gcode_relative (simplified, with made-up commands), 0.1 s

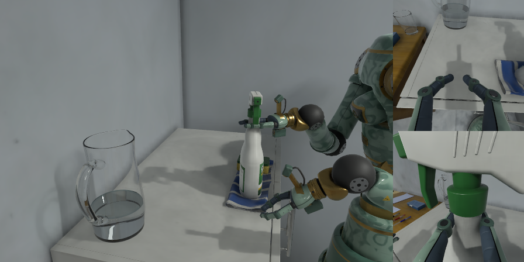R 391 180 193, 86 51 -3, 51 -86 0, 16, tips 0 -1 101, 0 26 104. L 335 367 80, 82 0 -57, 0 -100 0, 12, tips 0 11 97, 0 -11 97. Camera 331 870 415, 26 -91 -33, -96 -27 -1

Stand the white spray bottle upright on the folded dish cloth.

T1 G91 G1 X-0.2 Y-0.1 Z-1.9 A0.0 B0.0 C0.0 S1.0
T2 G91 G1 X0.0 Y0.0 Z0.0 A0.0 B0.0 C0.0 S12.2
